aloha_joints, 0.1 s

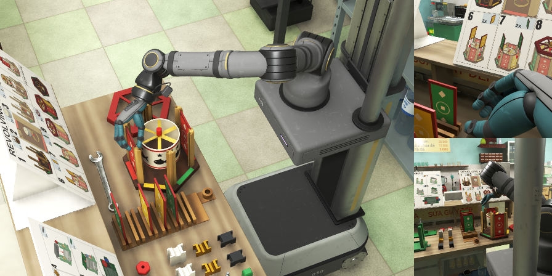R joints -43 54 -72 96 114 72 -49, 604 81 199, 6 65 -76, 100 1 9, 15, tips 13 25 105, 18 53 105, 4 53 105. Torso joints 537. Base. Camera 826 1087 1507, -24 -57 -78, -93 37 1
[-0.749, 0.948, -1.250, 1.670, 1.992, 1.252, -0.859, 0.19, 0.013, 0.025, 0.105, 0.018, 0.053, 0.105, 0.004, 0.053, 0.105, 0.537, 0.000, 0.000, 0.000]

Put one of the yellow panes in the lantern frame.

[-0.889, 0.966, -1.235, 1.651, 2.016, 1.108, -0.775, 0.19, 0.013, 0.025, 0.104, 0.018, 0.053, 0.105, 0.004, 0.053, 0.105, 0.537, 0.000, 0.000, 0.000]
